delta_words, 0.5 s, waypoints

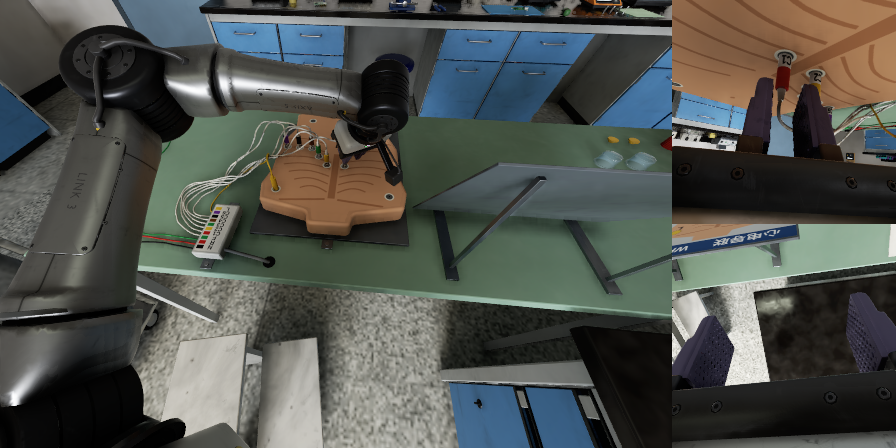R 565 29 65, 2 91 42, 100 0 -6, 94. L 31 317 408, -22 87 45, -90 0 -44, 20. Camera 428, 0 83 56, 100 0 0

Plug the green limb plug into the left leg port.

R right 0 L left 86 up 62 away 47 tipaway 3 ccw 19 tipright 19
